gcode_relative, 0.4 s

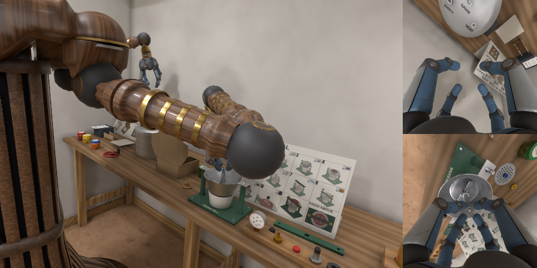R 535 -293 966, 28 -4 -96, 96 -5 28, 30, tips 0 -24 179, 25 0 179, 0 25 179, -24 0 179. L 607 546 1229, 29 17 -94, -93 -17 -32, 69, tips 0 45 179, 45 0 179, 0 -44 179, -44 0 178. Base. Camera -72 -902 1304, 60 76 -25, 80 -60 8

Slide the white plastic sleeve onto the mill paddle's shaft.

T1 G91 G1 X0.3 Y-0.5 Z9.3 A0.0 B0.0 C0.0 S30.3
T2 G91 G1 X0.0 Y0.0 Z0.0 A0.0 B0.0 C0.0 S69.3
